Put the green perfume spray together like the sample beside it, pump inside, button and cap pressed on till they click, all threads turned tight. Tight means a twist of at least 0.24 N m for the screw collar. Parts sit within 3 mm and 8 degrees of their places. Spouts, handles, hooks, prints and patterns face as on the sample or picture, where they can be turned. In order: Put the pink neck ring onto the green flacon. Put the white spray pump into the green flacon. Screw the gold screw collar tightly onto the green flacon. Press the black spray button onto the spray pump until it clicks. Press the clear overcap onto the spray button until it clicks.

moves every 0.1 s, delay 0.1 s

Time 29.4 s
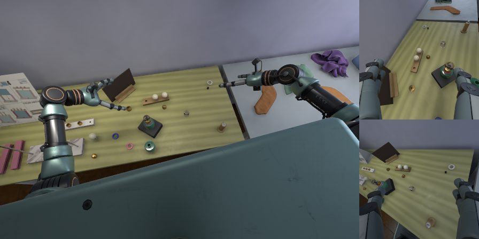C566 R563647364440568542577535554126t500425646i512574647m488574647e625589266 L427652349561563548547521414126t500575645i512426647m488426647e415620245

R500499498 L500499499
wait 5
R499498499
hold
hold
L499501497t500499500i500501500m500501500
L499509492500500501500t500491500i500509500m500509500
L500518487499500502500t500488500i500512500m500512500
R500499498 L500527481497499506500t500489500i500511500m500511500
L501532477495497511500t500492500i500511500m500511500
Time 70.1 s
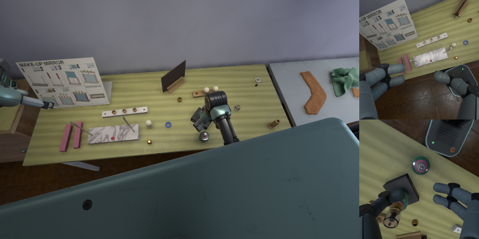C566 R534685332496600500420497440047t500467630i512531631m488531631e556628255 L393601311494591541595517476049t500534629i512468631m488468631e372586222

R484472543503492502500 L502496498501500500500
R482474542502491502500
R480473542502490501500 L501499498
R479473541502489500500
R478472543501489499500
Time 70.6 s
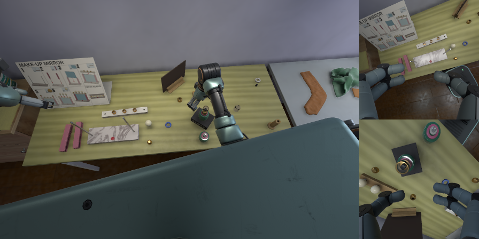C566 R524672353494600502430497428047t500467630i512531631m488531631e550625273 L393600311494591542596518476049t500534629i512468631m488468631e371584221

R478473542500489498500
R476472541500488497500
R476472538499489497500
R477471537499490497500
R479475532500492498500
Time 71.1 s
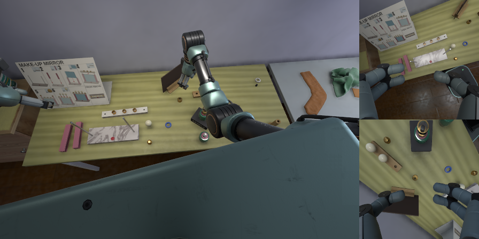C566 R510655377499600500449499414047t500467630i512531631m488531631e536607302 L393600311494591542596518476049t500534629i512468631m488468631e371584220

R482478527500494499500
R486483520500497500500
R490487514
R496493507
hold
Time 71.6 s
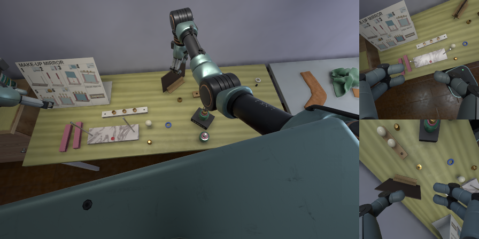C566 R503648388500600499454499411047t500467630i512531631m488531631e531593313 L393600310494591542596518476049t500534629i512468631m488468631e371584220

R502499499
R502499498500499500500
hold
R501499499
hold
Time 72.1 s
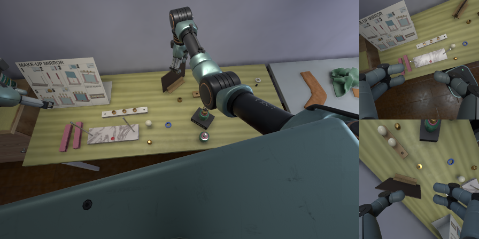C566 R503648388500600499454500411047t500467630i512531631m488531631e531593313 L393600310494591542596518476049t500534629i512468631m488468631e371584220

hold
R502501498 L501501498
R502505498e500505501 L502505498e503513504
R502510499e500511501 L502510498e503519505
R502514499e500515501 L501514499e503522504
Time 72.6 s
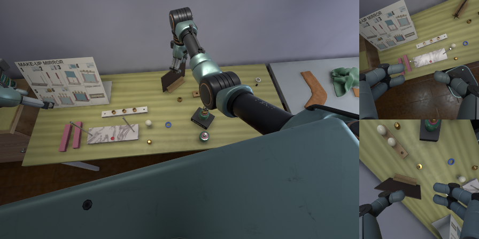C566 R503648388500600499454500411047t500467630i512531631m488531631e531593313 L393600311494591542596518476049t500534629i512468631m488468631e371584221

R501517500e500516501 L500517499e502522503
R501522499e500519501 L501521498e502525502
R501524499e500521501 L501524498e502526500
R501526499e500521501 L501526498e502526499
R502525498e500521501 L501524498e502526500
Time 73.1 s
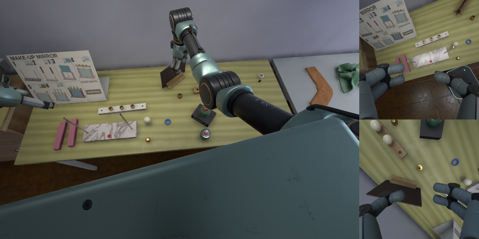C566 R503649388500600499454500411047t500467630i512531631m488531631e531593313 L393601311494591542596518476049t500534629i512468631m488468631e372585220

R502523499e500521501 L501523498e502526501
R502521499e500520501 L501521498e502526502
R501520499e500520501 L501520498e502525502
R501520499e500520501 L501520498e502526503
R501520499e500520501 L501520498e502526502
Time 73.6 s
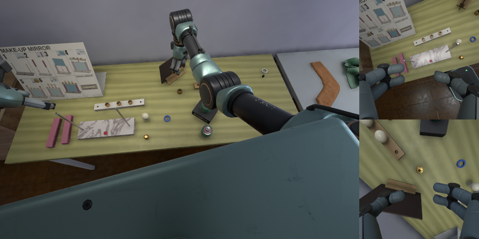C566 R503649388500600499454500411047t500467630i512531631m488531631e531593313 L393601311494591542596518476049t500534629i512468631m488468631e372585220

R501521499e500521501 L501522498e502526502
R501522499e500521501 L501522498e502526502
R501522499e500521501 L501521498e502526502
R502521499e500521501 L501521499e502526502
R502521499e500521501 L501521499e502526502
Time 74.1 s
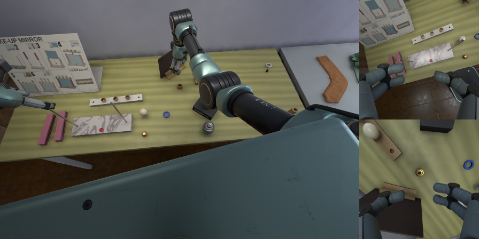C566 R503649388500600500454500411047t500467630i512531631m488531631e531593313 L393602311494591542596518476049t500534629i512468631m488468631e372585220

R501522499e500520501 L501521498e502525502
R501521499e500520501 L501521498e502525502
R501521499e500520501 L501521498e502525502
R501521499e500520501 L501521498e502525502
R501520499e500520501 L501520498e502525502
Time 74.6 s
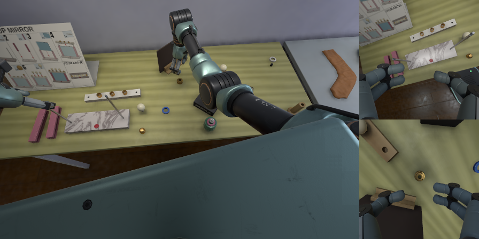C566 R503649388500600499454500411047t500467630i512531631m488531631e531592313 L393602311494591542596518476049t500534629i512468631m488468631e372584220

R502521499e500521501 L501521498e502526502
R502521499e500521501 L501521499e502525502
R501521499e500521501 L501521499e502525502
R501520499e500521501 L500519498e502525503
R501515499e500521501 L500515498e501524505
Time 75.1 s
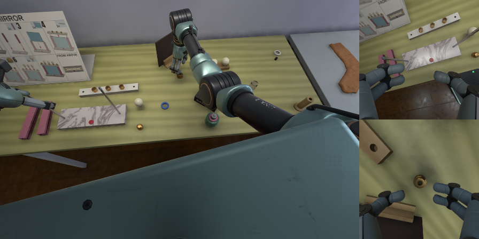C566 R503649388500600499454500411047t500467630i512531631m488531631e531593314 L393601311494591542596518476049t500534629i512468631m488468631e371585220

R501510499e500515501 L501511498e501519504
R501507499 L501507499
hold
hold
hold
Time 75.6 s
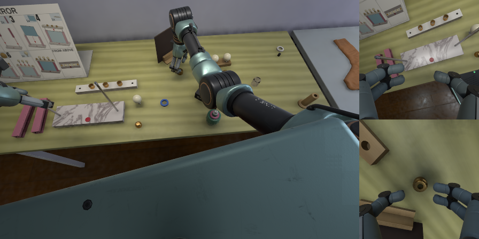C566 R503647388500600500454500411047t500467630i512531631m488531631e531593314 L393600311494591542596518476049t500534629i512468631m488468631e371584221

hold
hold
R501507499t500503500i500497500m500497500
R500515498t500501500i500498499m500498499 L501499498
R500518498t500502500i500498500m500498500
R500517499t500502500i500499500m500499500
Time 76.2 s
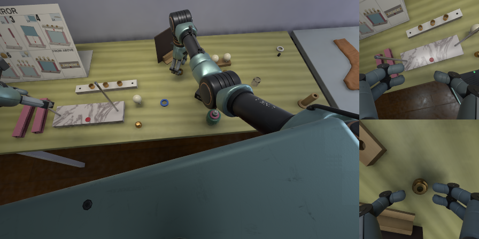C566 R503651388500600499454500411044t500469630i512530631m488530631e531593314 L393600311494591542596518476049t500534629i512468631m488468631e371584221

R501514499
R501510499
R501505499
hold
R502499499
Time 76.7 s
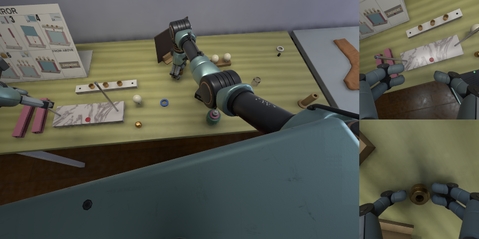C566 R502658388500600499454500411041t500470630i512529631m488529630e531592314 L393600311494591542596518476049t500534629i512468631m488468631e371584221

hold
Rt500504500i500496500m500496500
Rt500505500i500495500m500495500
Ri500495500m500495500
Rt500503500i500495500m500495500
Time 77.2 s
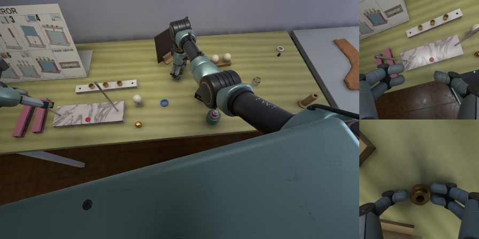C566 R502658388500600499454500411034t500474630i512525631m488525630e531592314 L393600311494591542596518476049t500534629i512468631m488468631e371584221

Ri500495500m500495500
Rt500502500i500495500m500495500
Rt500498500i500495500m500498500
Rt500499500i500499500
Rt500502498i500499499m500498499
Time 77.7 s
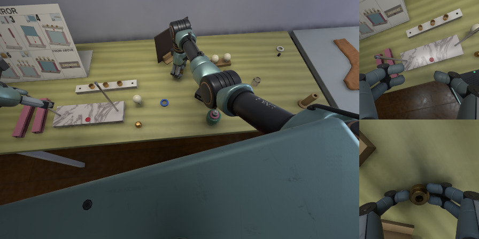C566 R502658388500600499454500411028t500475630i512520631m488521631e531592314 L393600311494591542596518476049t500534629i512468631m488468631e371584221

Rt500506497i500498498m500497498
Rt500505498m500497499
Rt500505499i500497499m500496499
Rt500504499i500496499
hold
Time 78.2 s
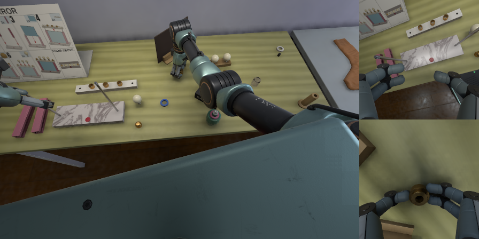C566 R502658388500600499454500411026t500477629i512520630m488520630e531592314 L393600311494591542596518476049t500534629i512468631m488468631e371584221

hold
Lt500501502i500499502m500499502
Lt500509510i500490510m500490510
Lt500522517i500475516m500474516
Lt500535514i500469514m500469514
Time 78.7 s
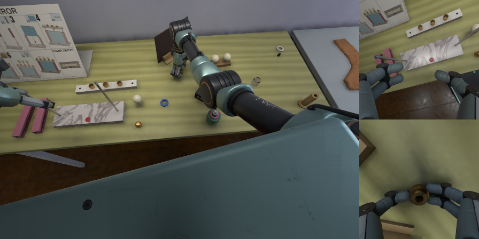C566 R502658388500600499454500411026t500477629i512520631m488520631e531592314 L393600311494591542596518476070t500543640i512456641m488456641e371584221

Lt500527507i500474507m500474507
Lt500518500m500487501
Lt500509498i500491499m500491499
Lt500505499m500495499
hold
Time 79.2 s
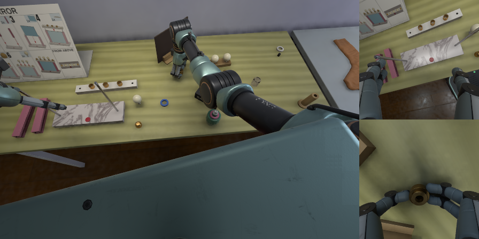C566 R502658388500600499454500411026t500477629i512520631m488520631e531592314 L393600311494591542596518476126t500574646i512428647m488428647e371584221

R501494499m500496498 L500493499500499500500
R501486499t500504499 L497482501500498500500
R500477498500498500500i500495498m500495498 L492477504502494501500
R498470498500494500500 L487480507504489501500
R495469497499490499500t500505498 L482488508505486500500
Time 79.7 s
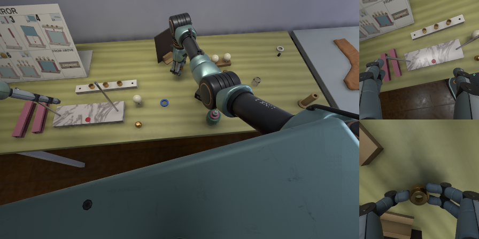C566 R502651388500600500456500410026t500476629i512519631m488520630e531593313 L390593312491590543597518483126t500576646i512426647m488426647e371584225

R491471495497486498500 L478495509505484500500
R487475494497483498500 L476503509504483500500
R486477495498482499500 L475512509501483499500
R486477494498482500500 L476519505497484499500
R485477493499482501500 L480524500494487499500
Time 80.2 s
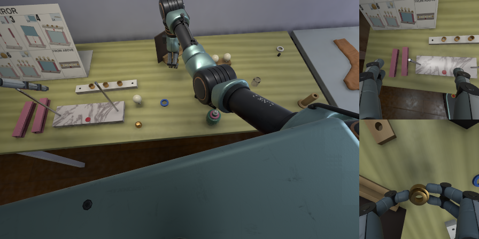C566 R495636385503600496487496401026t500476629i512519631m488520630e525587315 L376597318478589541597517516126t500575646i512426647m488426647e376591231

R485477493500484502500 L486526496494491500500
R485477493501486503500m500495498 L493525492497495500500
R485477493501489503500 L498517491499497500500
R486479493500493501500 L500506495
R490485495500496501500
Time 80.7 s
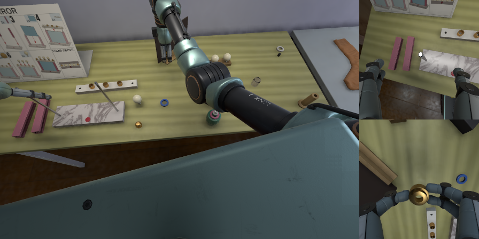C566 R486624382501600497511497401026t500476629i512519631m488520630e520584314 L371607315475591533595517525126t500575646i512426647m488426647e378594228

R496493498
hold
R502499499500500500500
hold
hold
R501499499
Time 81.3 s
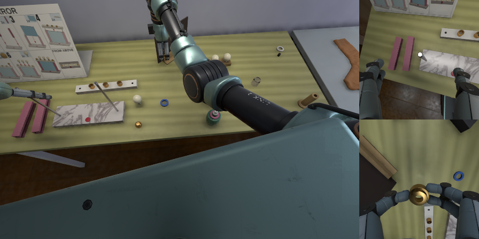C566 R485623382500600497512497401026t500476629i512519631m488520630e519583314 L371607315475591533595517525126t500575646i512426647m488426647e378595228

B496497501
B488492504
B480486507
B472480509
B465474511
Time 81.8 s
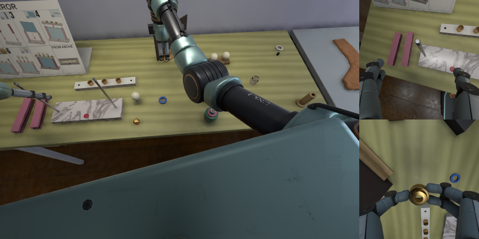C566 R485623381500600497512497401026t500476629i512519631m488520630e519583314 L372608315475591533595517525126t500575646i512426647m488426647e377594228

B459470513
L501499499 B453466515
B449463517
B448462518
B445460519
